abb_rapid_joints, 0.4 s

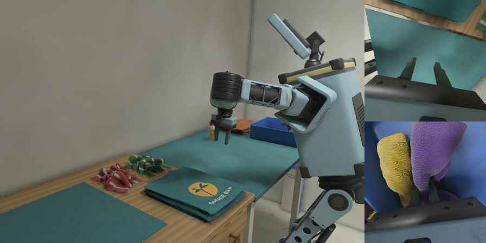R joints 114 87 -124 93 -89 77 -84, 297 -582 841, -27 1 -96, 96 -1 -27, 17. L joints 135 62 -123 133 88 -70 -21, 374 261 985, 11 -5 -99, 99 1 11, 46. Torso joints 465. Base. Camera -267 1374 1381, 60 -76 -24, -78 -62 2
T_ROB_R: MoveAbsJ [113.7,87.3,-123.8,93.4,-89.5,76.7,-84.0], vmax, fine, tool0;
T_ROB_R: g_MoveTo 16.5;
T_ROB_L: MoveAbsJ [135.1,62.0,-122.5,133.1,87.8,-70.2,-20.7], vmax, fine, tool0;
T_ROB_L: g_MoveTo 46.1;
Set_torso [465.1];
Set_base [0.0,0.0,0.0];

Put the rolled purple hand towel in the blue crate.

T_ROB_R: MoveAbsJ [112.8,82.9,-123.9,88.8,-86.6,79.3,-84.9], vmax, fine, tool0;
T_ROB_R: g_MoveTo 8.6;
T_ROB_L: MoveAbsJ [135.0,62.0,-122.5,132.9,87.9,-70.2,-20.8], vmax, fine, tool0;
